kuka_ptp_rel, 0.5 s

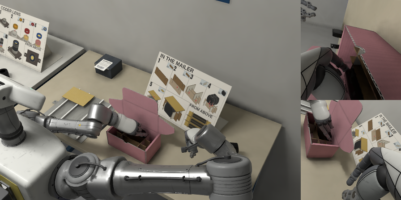R joints 104 93 -136 112 -43 18 128, 519 -351 188, 0 0 -100, 70 71 0, 4, tips 16 36 134, 17 64 136, 6 48 80, -11 44 71. L joints 34 26 -60 115 16 -56 -18, 582 -46 71, 64 -1 -77, -4 100 -4, 54, tips 11 -3 135, 17 -100 137, 7 -48 68, -11 -46 60. Torso joints 799. Base. Camera -267 -675 1257, 61 40 -68, 53 -85 -1

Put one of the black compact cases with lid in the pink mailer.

R: PTP_REL {A1 -16.99, A2 0.67, A3 15.01, A4 -4.67, A5 8.94, A6 -0.49, A7 -28.05}
R: GRIP(24.7)
R: SET_thumb({thumb_x -3.2, thumb_y -14.8, thumb_z 0.0})
R: SET_index({index_x -1.5, index_y 15.3, index_z -0.1})
L: PTP_REL {A1 0.10, A2 -0.01, A3 -0.01, A4 0.08, A5 0.04, A6 -0.14, A7 0.06}
L: GRIP(55.8)
L: SET_thumb({thumb_x 1.5, thumb_y 19.0, thumb_z 0.0})
L: SET_index({index_x -0.9, index_y -17.7, index_z -1.3})
